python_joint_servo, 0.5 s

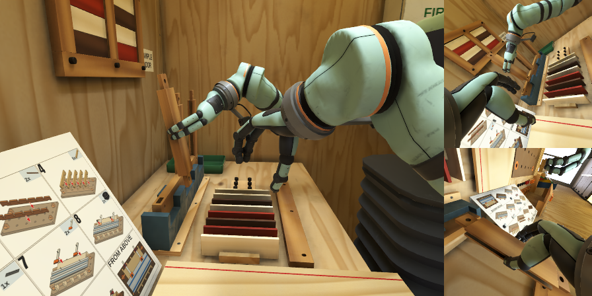R joints 51 19 -36 94 45 -61 -35, 597 22 246, 87 -3 -50, 2 100 -2, 37, tips 13 15 104, 18 64 105, 4 64 105. L joints 17 37 4 124 95 -91 10, 432 206 226, 22 -26 -94, -60 72 -34, 59, tips 12 -4 105, 17 -75 106, 4 -75 105. Torso joints 316. Base. Camera 451 593 353, 9 -97 -24, -100 -9 -1
right.servo_j([0.898, 0.338, -0.629, 1.643, 0.778, -1.073, -0.609])
right.gripper.move(0.037)
right.move_thumb(0.013, 0.015, 0.104)
right.move_index(0.018, 0.064, 0.105)
right.move_middle(0.004, 0.064, 0.105)
left.servo_j([0.293, 0.649, 0.064, 2.170, 1.654, -1.585, 0.172])
left.gripper.move(0.059)
left.move_thumb(0.012, -0.004, 0.105)
left.move_index(0.017, -0.075, 0.106)
left.move_middle(0.004, -0.075, 0.105)
torso.move(0.316)
base.move(0.000, 0.000, 0.000)

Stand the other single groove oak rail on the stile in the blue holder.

right.servo_j([0.904, 0.231, -0.676, 1.469, 0.472, -0.751, -0.729])
right.gripper.move(0.022)
right.move_thumb(0.015, 0.033, 0.101)
right.move_index(0.017, 0.050, 0.102)
right.move_middle(0.004, 0.056, 0.103)
left.servo_j([0.292, 0.649, 0.064, 2.172, 1.655, -1.585, 0.172])
